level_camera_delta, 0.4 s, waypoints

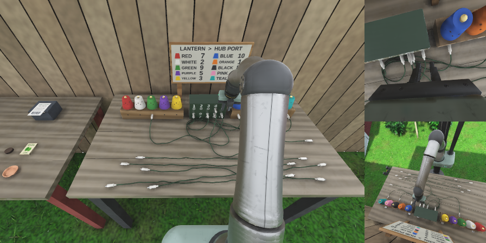R 239 574 662, 4 96 26, 99 0 -13, 22. Base. Head 0 46. Camera 704, 0 72 70, 100 0 0

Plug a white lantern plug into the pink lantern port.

R643500458505546498500 B500500500
